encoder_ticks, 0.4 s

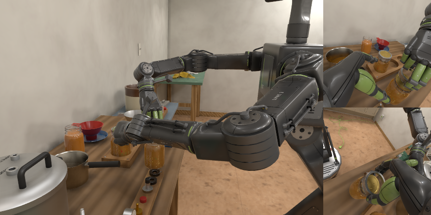R joints 87 10 -94 61 125 -73 -75, 491 47 165, 0 0 -100, -49 87 0, 66, tips 16 6 124, 24 86 125, 6 86 125, -10 43 56, -22 42 51. L joints 63 58 -77 92 124 -27 3, 535 149 163, -12 -77 -63, -97 23 -10, 96, tips 15 12 123, 23 -102 126, 7 -106 125, -10 -40 66, -22 -39 60. Torso joints 423. Base. Camera 284 928 500, 19 -94 -27, -98 -20 1
3043,2160,982,2747,3474,1218,1194,66,16,6,124,24,86,125,6,86,125,-10,43,56,-22,42,51,2762,2702,1172,3096,3463,1738,2083,96,15,12,123,23,-102,126,7,-106,125,-10,-40,66,-22,-39,60,423,0,0,2048

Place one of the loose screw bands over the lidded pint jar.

3043,2159,982,2744,3475,1216,1193,51,17,38,119,22,69,124,6,72,123,-10,44,55,-22,42,51,2750,2722,984,3214,3403,2039,2267,96,15,12,124,24,-105,124,7,-106,126,-10,-40,66,-21,-39,60,423,0,0,2048
